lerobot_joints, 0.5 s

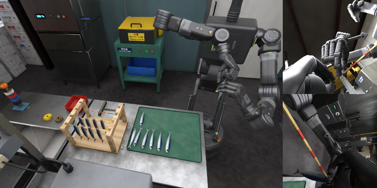R joints 120 24 -101 121 67 -57 27, 414 28 336, 53 -17 -83, 31 95 0, 17, tips 15 25 125, 15 69 126, 6 44 74, -9 40 66, -21 39 60. L joints 48 12 -25 63 -35 92 100, 450 22 331, -36 -92 -17, 16 12 -98, 0, tips 15 -40 124, 20 -54 125, 5 -52 125, -13 -50 121, -27 -51 109. Torso joints 381. Base. Camera 1150 -55 876, -65 -34 -68, -41 91 -7
{"right_j1.pos": 120.2, "right_j2.pos": 24.3, "right_j3.pos": -101.3, "right_j4.pos": 121.1, "right_j5.pos": 67.0, "right_j6.pos": -56.6, "right_j7.pos": 27.3, "right_grip.pos": 17, "right_thumb_x.pos": 15.0, "right_thumb_y.pos": 24.7, "right_thumb_z.pos": 124.6, "right_index_x.pos": 15.5, "right_index_y.pos": 68.8, "right_index_z.pos": 125.7, "right_middle_x.pos": 6.0, "right_middle_y.pos": 43.6, "right_middle_z.pos": 74.2, "right_ring_x.pos": -9.5, "right_ring_y.pos": 39.9, "right_ring_z.pos": 65.9, "right_little_x.pos": -21.0, "right_little_y.pos": 39.3, "right_little_z.pos": 59.9, "left_j1.pos": 47.8, "left_j2.pos": 11.9, "left_j3.pos": -24.9, "left_j4.pos": 63.0, "left_j5.pos": -35.0, "left_j6.pos": 91.6, "left_j7.pos": 99.9, "left_grip.pos": 0, "left_thumb_x.pos": 14.8, "left_thumb_y.pos": -40.0, "left_thumb_z.pos": 124.0, "left_index_x.pos": 20.2, "left_index_y.pos": -53.9, "left_index_z.pos": 124.9, "left_middle_x.pos": 4.5, "left_middle_y.pos": -51.9, "left_middle_z.pos": 124.5, "left_ring_x.pos": -12.9, "left_ring_y.pos": -50.1, "left_ring_z.pos": 121.2, "left_little_x.pos": -27.2, "left_little_y.pos": -50.7, "left_little_z.pos": 109.0, "t1.pos": 380.5, "forward.pos": 0.0, "left.pos": 0.0, "turn_left.pos": 0.0}

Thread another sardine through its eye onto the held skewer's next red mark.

{"right_j1.pos": 123.3, "right_j2.pos": 25.9, "right_j3.pos": -97.0, "right_j4.pos": 120.9, "right_j5.pos": 75.8, "right_j6.pos": -59.4, "right_j7.pos": 28.6, "right_grip.pos": 18, "right_thumb_x.pos": 15.2, "right_thumb_y.pos": 24.8, "right_thumb_z.pos": 124.6, "right_index_x.pos": 15.4, "right_index_y.pos": 68.6, "right_index_z.pos": 125.6, "right_middle_x.pos": 5.8, "right_middle_y.pos": 43.8, "right_middle_z.pos": 73.8, "right_ring_x.pos": -9.5, "right_ring_y.pos": 39.8, "right_ring_z.pos": 65.8, "right_little_x.pos": -21.3, "right_little_y.pos": 39.2, "right_little_z.pos": 59.7, "left_j1.pos": 47.8, "left_j2.pos": 11.9, "left_j3.pos": -25.0, "left_j4.pos": 63.0, "left_j5.pos": -35.0, "left_j6.pos": 91.6, "left_j7.pos": 99.9, "left_grip.pos": 0, "left_thumb_x.pos": 15.3, "left_thumb_y.pos": -61.9, "left_thumb_z.pos": 114.2, "left_index_x.pos": 19.8, "left_index_y.pos": -41.8, "left_index_z.pos": 119.8, "left_middle_x.pos": 4.8, "left_middle_y.pos": -43.8, "left_middle_z.pos": 119.9, "left_ring_x.pos": -12.4, "left_ring_y.pos": -48.6, "left_ring_z.pos": 120.1, "left_little_x.pos": -27.2, "left_little_y.pos": -50.7, "left_little_z.pos": 109.0, "t1.pos": 380.6, "forward.pos": 0.0, "left.pos": -0.2, "turn_left.pos": 0.0}
